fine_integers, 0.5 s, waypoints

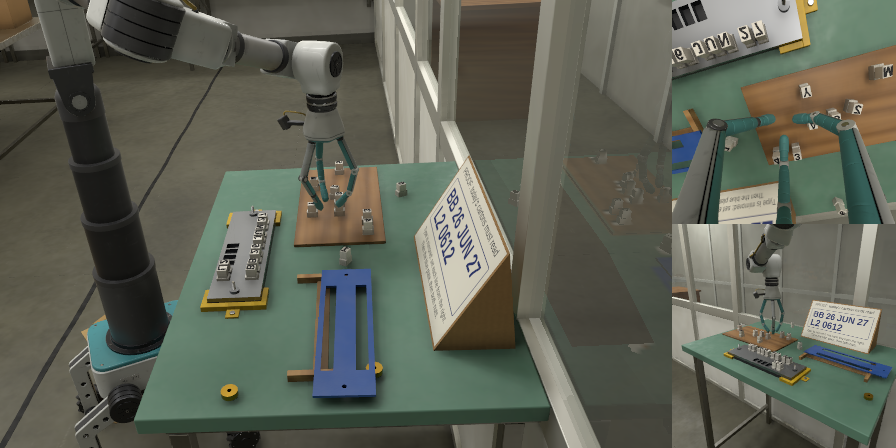R 429 -456 69, -1 -2 -100, 93 36 -2, 31, tips 0 -22 200, 19 11 200, -19 11 199. Base. Camera 9 -1524 680, 33 80 -50, 91 -40 -5
42872,-45560,6921,17720,25906,-370,3113,0,-2208,19986,1887,1066,19969,-1908,1125,19942,0,0,0

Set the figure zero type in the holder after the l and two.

62782,-39368,6466,15217,27500,-74,3136,0,-2226,19990,1836,1073,19981,-1882,1115,20016,11,10,2
